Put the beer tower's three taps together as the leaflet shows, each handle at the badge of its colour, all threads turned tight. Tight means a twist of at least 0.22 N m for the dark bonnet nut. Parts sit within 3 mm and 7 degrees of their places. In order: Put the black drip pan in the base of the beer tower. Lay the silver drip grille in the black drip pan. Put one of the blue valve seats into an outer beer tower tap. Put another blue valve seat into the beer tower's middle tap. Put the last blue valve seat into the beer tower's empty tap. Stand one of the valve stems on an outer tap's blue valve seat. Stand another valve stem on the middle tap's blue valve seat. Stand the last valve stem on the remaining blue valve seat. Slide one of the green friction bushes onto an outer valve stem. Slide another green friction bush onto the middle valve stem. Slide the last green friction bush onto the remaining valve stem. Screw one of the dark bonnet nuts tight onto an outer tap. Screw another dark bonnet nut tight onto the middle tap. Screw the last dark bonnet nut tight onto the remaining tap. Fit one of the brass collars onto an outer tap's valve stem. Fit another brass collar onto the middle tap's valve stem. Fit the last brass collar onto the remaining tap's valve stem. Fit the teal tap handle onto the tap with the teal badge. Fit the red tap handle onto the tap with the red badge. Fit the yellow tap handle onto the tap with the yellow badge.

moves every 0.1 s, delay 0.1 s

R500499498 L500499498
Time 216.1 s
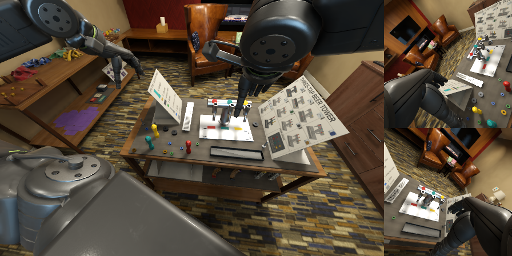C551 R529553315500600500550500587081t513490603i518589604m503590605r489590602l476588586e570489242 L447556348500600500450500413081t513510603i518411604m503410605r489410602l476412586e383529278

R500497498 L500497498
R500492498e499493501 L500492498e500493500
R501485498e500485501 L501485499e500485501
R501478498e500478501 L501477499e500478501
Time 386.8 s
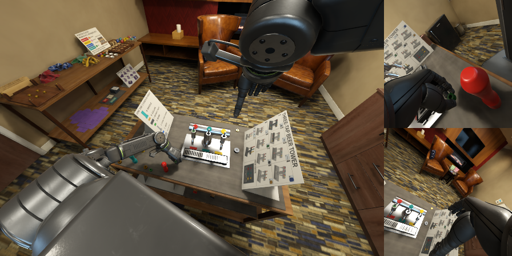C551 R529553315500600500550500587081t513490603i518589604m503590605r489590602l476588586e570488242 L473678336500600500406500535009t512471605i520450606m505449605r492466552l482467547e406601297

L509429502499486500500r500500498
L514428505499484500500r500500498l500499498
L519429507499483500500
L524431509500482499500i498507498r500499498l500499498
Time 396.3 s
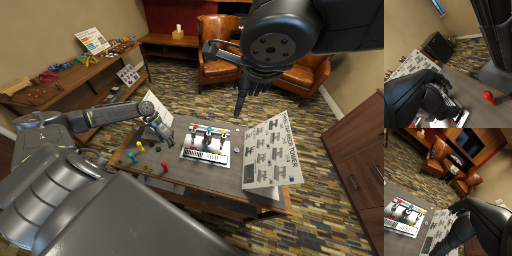C551 R529553315500600500550500587081t513490603i518589604m503590605r489590602l476588586e570488242 L461642336501600501421500562036t513485604i520436605m505437605r492466555l482467550e394572306

L455550474500529501500
L456552477500527501500
L458554480499525501500
L460555485500522501500
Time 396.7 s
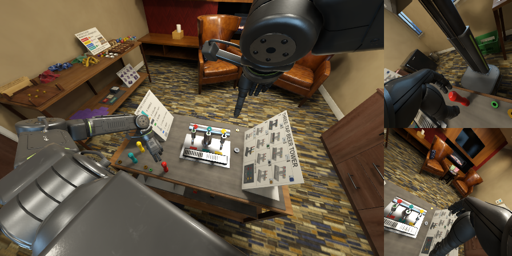C551 R529553315500600500550500587081t513490603i518589604m503590605r489590602l476588586e570488242 L445660329501600500446500584036t513485604i520436605m505437605r492466555l482467550e394577303

L464553489500519501500e511526498
L475545493500513501500e512521501
L486535496
L495521497501503501500
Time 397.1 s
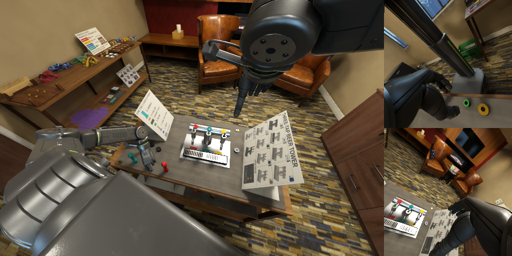C551 R529553315500600500550500587081t513490603i518589604m503590605r489590602l476588586e570489242 L435677326501600499462501592036t513485604i520436605m505437605r492466555l482467550e398586303

L499509498
hold
L500500498
hold
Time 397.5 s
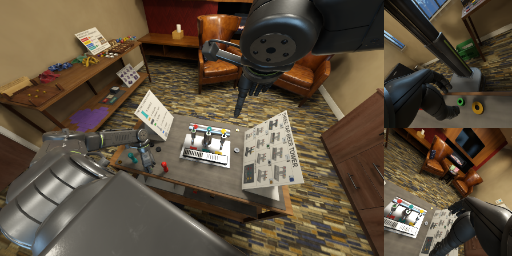C551 R529553315500600500550500587081t513490603i518589604m503590605r489590602l476588586e570488242 L435680326500600500463500593036t513485604i520436605m505437605r492466555l482467550e399587303

L500501499
L500508499
L500515498
L500519498
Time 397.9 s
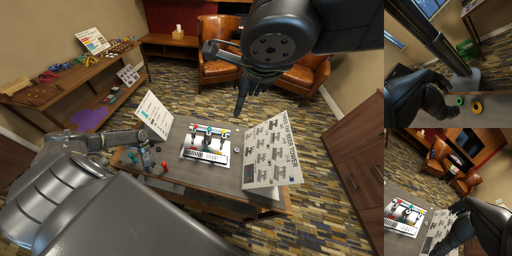C551 R529553315500600500550500587081t513490603i518589604m503590605r489590602l476588586e570488242 L435682326500600500463500593036t513485604i520436605m505437605r492466555l482467550e400589303

L500518498
L500516498500500501500
L501513498
L501507499
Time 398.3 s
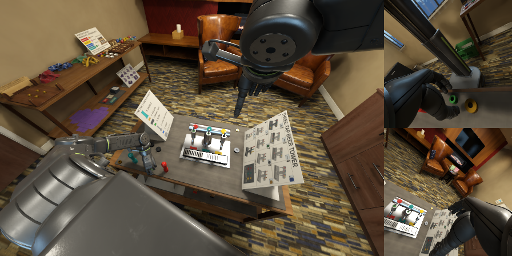C551 R529553315500600500550500587081t513490603i518589604m503590605r489590602l476588586e570488242 L435689326500600500463500593036t513485604i520436605m505437605r492466555l482467550e403594302

hold
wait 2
Lt500494500i500505500m500505500
hold
Lm500505500
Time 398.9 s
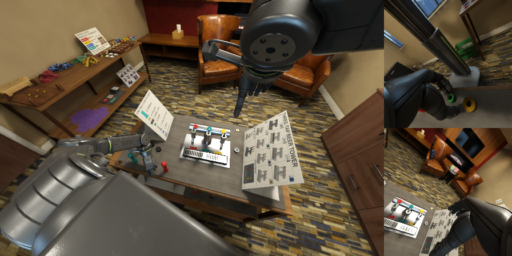C551 R529553315500600500550500587081t513490603i518589604m503590605r489590602l476588586e570489242 L435690326499600500463500593031t513482604i520439605m505439605r492466555l482467550e404595302

Lt500496500i500504500m500505500
Lt500496500i500504500m500505500
Li500504500m500505500
Lt500496500i500504500m500505500
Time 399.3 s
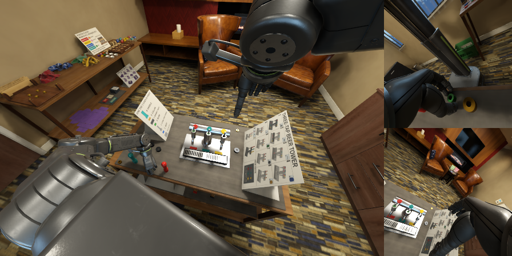C551 R529553315500600500550500587081t513490603i518589604m503590605r489590602l476588586e570488242 L435690326499600500463500593020t513477604i520444605m505445605r492466555l482467550e404595302

Lt500496500i500504500m500505500
Lt500496500i500504500m500505500
Lt499500500i500505500m500501500
Li500505500
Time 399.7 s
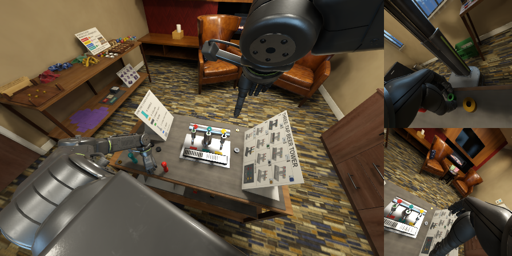C551 R529553315500600500550500587081t513490603i518589604m503590605r489590602l476588586e570489242 L435690326499600500463500593012t513474605i520449605m505450606r492466555l482467550e404595302

Li499505500
Lt500496499i499501500m500502499
Lt501490498i499502499m500504499r500500499l500500499
Lt502489497m500504498r500500497l500500498
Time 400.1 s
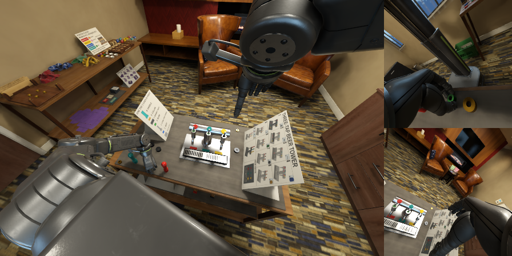C551 R529553315500600500550500587081t513490603i518589604m503590605r489590602l476588586e570489242 L435690326499600500463500593012t512475605i520451606m505450605r492466555l482467550e404595302

Lt501492498
L499493498i499504498l501500498
L497480498500499500500m500504499r499500498l501500498
L498464499500496500500r499500498
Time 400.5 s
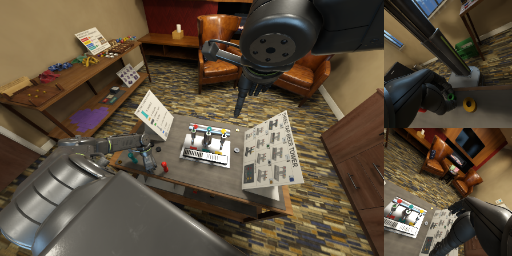C551 R529553315500600500550500587081t513490603i518589604m503590605r489590602l476588586e570488242 L435688326499600500463500593010t513473604i520450605m505450605r492466552l483467548e402593302

L502450501500491499500
L512443504500487499500t500492498r500499498l500499498
L528441508500484499500t500491498i499505499m500505498
L543445512499481500500r500499498
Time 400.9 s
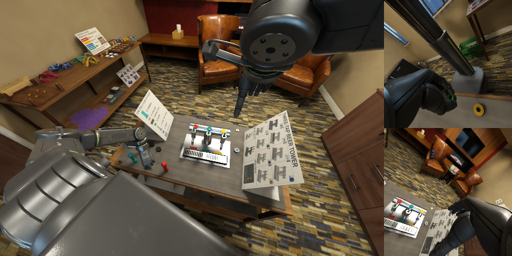C551 R529553315500600500550500587081t513490603i518589604m503590605r489590602l476588586e570489242 L437671327500600501452499588010t513473604i520451605m505451606r491465550l482467546e395579303

L553450514499479500500r500499498l500499498
L559456516499478499500
L562460516500477499500t501490497
L564464517500476499500e514511512
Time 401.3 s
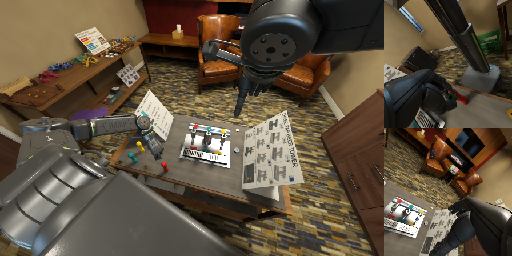C551 R529553315500600500550500587081t513490603i518589604m503590605r489590602l476588586e570489242 L455654332499600500432499573010t513473605i520451605m506451605r492464548l482466543e396577306

L566466517500475499500
L568468517500475498500
L569471517500475498500
L570472517501475499500
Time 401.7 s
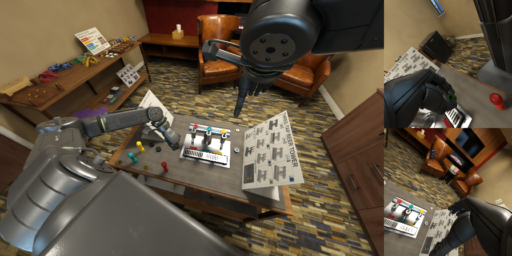C551 R529553315500600500550500587081t513490603i518589604m503590605r489590602l476588586e570488242 L479642339499600500413499549010t513473605i520451606m506451606r492464548l482466543e404583311

L570474517501475499500
L571475517501476499500
L571477516501477499500
L572478516501478499500
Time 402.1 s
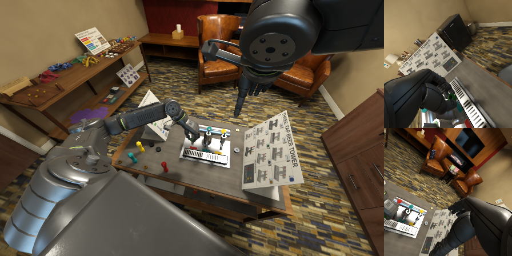C551 R529553315500600500550500587081t513490603i518589604m503590605r489590602l476588586e570488242 L503633345499600500402499521010t513473605i520451606m506451606r492464548l482466543e419591318

L573479515501479499500
L571481514501481499500
L568485512501484499500
L554493508501488499500
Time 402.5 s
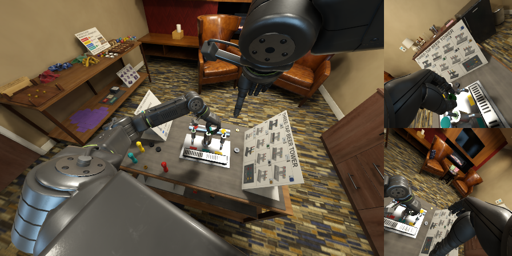C551 R529553315500600500550500587081t513490603i518589604m503590605r489590602l476588586e569488242 L528626351499600499400499496010t513473605i520451606m506451606r492464548l482466543e441594325

L535504504
L517510501
L506508499
Lt500493498i500504499r500499499
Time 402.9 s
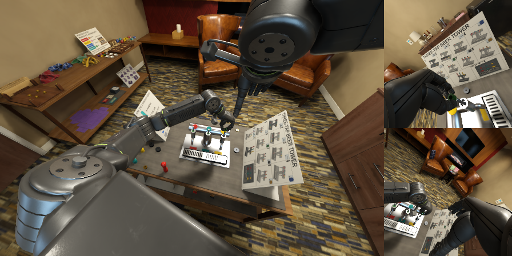C551 R528553315500600500550500587081t513490603i518589604m503590605r489590602l476588586e569488242 L540628353500600499401500489010t513473605i520451606m506451606r492464548l482466543e449595325

Lt499494498i500503499m499504498r499500500
Lr500500501l500500501
hold
L501500499t500493498m500503499
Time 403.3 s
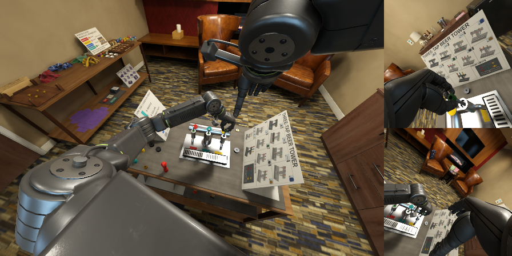C551 R528553315500600500550500587081t513490603i518589604m503590605r489590602l476588586e569488242 L540628353500600500401500488010t512473604i521451605m505451605r491464548l482466544e449596325

L501500500
L501502500
L501503500
L500505499
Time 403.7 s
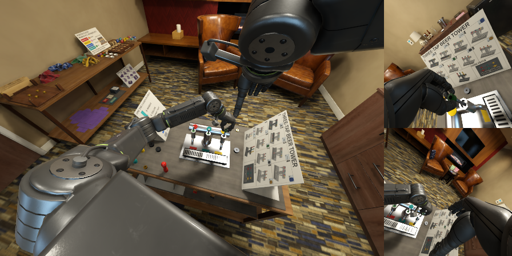C551 R528553315500600500550500587081t513490603i518589604m503590605r489590602l476588586e569488242 L541629354500600500401500489010t512473604i521451605m505451605r492464548l482466544e449596325

L500506499
L500506498
L500506498
L500506498
